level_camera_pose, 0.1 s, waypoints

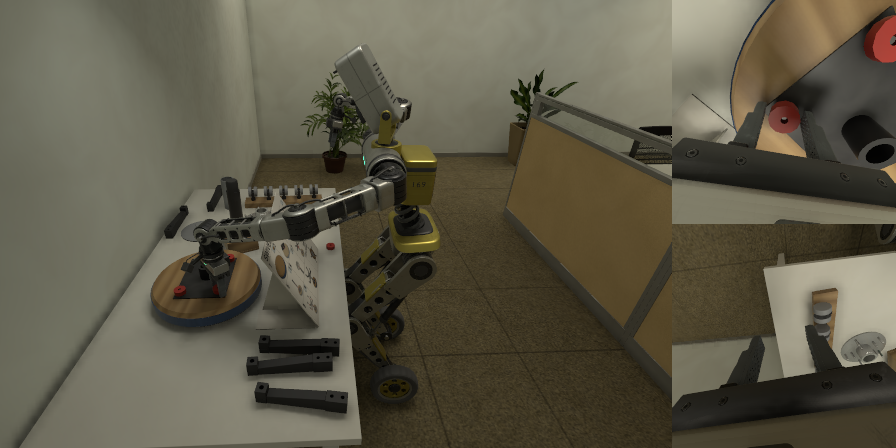R -17 567 1774, -20 98 0, 16 4 -99, 52. L -362 757 886, 0 100 0, -65 0 76, 45. Base. Camera 839, 0 51 86, 100 -1 0
R496642693480598500516504401052 L410689471500600500435500576045 B500500500

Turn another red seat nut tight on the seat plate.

R496642693481598500516503401052 L409689471500600500402500522045
